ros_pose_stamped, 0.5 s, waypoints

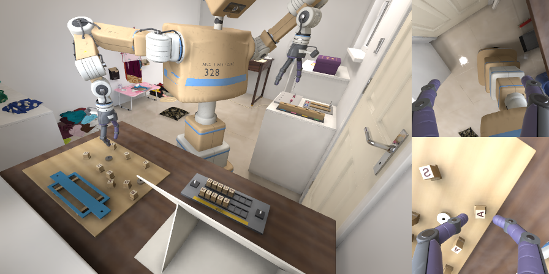R 23 -506 798, 0 0 -100, -77 64 0, 39, tips 0 -28 146, 0 28 147. L 308 200 1090, 0 0 -100, 0 -100 0, 126, tips 0 75 146, 0 -74 147. Base. Camera 802 -574 1292, -68 50 -54, 54 84 10
right_pose: {position: {x: 0.0229, y: -0.5058, z: 0.7979}, orientation: {x: -0.426, y: 0.905, z: 0.001, w: 0.000}}
right_gripper: {position: 0.0388}
right_thumb: {thumb_x: 0.0000, thumb_y: -0.0277, thumb_z: 0.1463}
right_index: {index_x: 0.0000, index_y: 0.0276, index_z: 0.1466}
left_pose: {position: {x: 0.3081, y: 0.2004, z: 1.0896}, orientation: {x: -1.000, y: 0.000, z: 0.000, w: 0.001}}
left_gripper: {position: 0.1261}
left_thumb: {thumb_x: 0.0000, thumb_y: 0.0746, thumb_z: 0.1460}
left_index: {index_x: 0.0000, index_y: -0.0740, index_z: 0.1466}
base: {forward: 0.0000, left: 0.0000, turn_left: 0.000}

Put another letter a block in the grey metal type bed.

right_pose: {position: {x: 0.0230, y: -0.5050, z: 0.7818}, orientation: {x: -0.426, y: 0.905, z: 0.001, w: 0.001}}
right_gripper: {position: 0.0261}
right_thumb: {thumb_x: 0.0000, thumb_y: -0.0202, thumb_z: 0.1463}
right_index: {index_x: 0.0000, index_y: 0.0217, index_z: 0.1466}
left_pose: {position: {x: 0.3083, y: 0.2003, z: 1.0896}, orientation: {x: -1.000, y: 0.000, z: -0.001, w: 0.000}}
